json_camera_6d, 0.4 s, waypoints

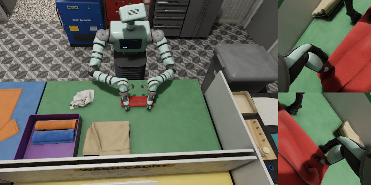R -97 109 1316, -5 51 86, 18 85 -50, 22, tips 13 23 104, 18 57 105, 4 57 105. L 73 104 1330, -5 51 86, 7 -86 51, 22, tips 13 -23 104, 18 -57 105, 4 -58 105. Base. Camera 1953, 5 -58 -81
{"right": {"position": [-0.097, 0.109, 1.316], "rotation": [0.983, -0.126, 0.136, 0.178, 0.848, -0.499], "gripper": 0.022, "thumb": [0.013, 0.023, 0.104], "index": [0.018, 0.057, 0.105], "middle": [0.004, 0.057, 0.105]}, "left": {"position": [0.073, 0.104, 1.330], "rotation": [-0.996, -0.088, -0.008, 0.071, -0.858, 0.509], "gripper": 0.022, "thumb": [0.013, -0.023, 0.104], "index": [0.018, -0.057, 0.105], "middle": [0.004, -0.058, 0.105]}, "base": [0.000, 0.000, 0.000]}

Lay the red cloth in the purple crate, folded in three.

{"right": {"position": [-0.098, 0.107, 1.320], "rotation": [0.983, -0.130, 0.130, 0.176, 0.867, -0.466], "gripper": 0.006, "thumb": [0.014, 0.033, 0.102], "index": [0.018, 0.050, 0.103], "middle": [0.004, 0.052, 0.104]}, "left": {"position": [0.073, 0.103, 1.333], "rotation": [-0.996, -0.090, -0.012, 0.073, -0.872, 0.483], "gripper": 0.009, "thumb": [0.013, -0.030, 0.103], "index": [0.018, -0.052, 0.105], "middle": [0.004, -0.055, 0.104]}, "base": [0.000, 0.000, 0.000]}
